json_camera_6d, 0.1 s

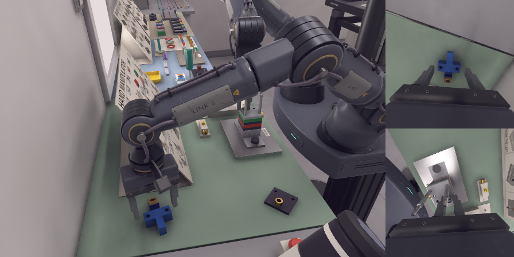R 155 -70 859, 4 82 57, -100 -1 9, 17. L -83 174 630, 4 83 56, -93 24 -28, 76. Base. Camera 1323, -4 -83 -56
{"right": {"position": [0.155, -0.070, 0.859], "rotation": [-0.079, 0.575, -0.815, -0.996, -0.010, 0.090], "gripper": 0.017}, "left": {"position": [-0.083, 0.174, 0.630], "rotation": [0.364, 0.508, -0.781, -0.930, 0.237, -0.279], "gripper": 0.076}, "base": [0.000, 0.000, 0.000]}

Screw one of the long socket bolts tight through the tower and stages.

{"right": {"position": [0.154, -0.070, 0.859], "rotation": [-0.079, 0.575, -0.814, -0.996, -0.008, 0.091], "gripper": 0.000}, "left": {"position": [-0.083, 0.174, 0.630], "rotation": [0.364, 0.508, -0.781, -0.930, 0.238, -0.279], "gripper": 0.076}, "base": [0.000, 0.000, 0.000]}
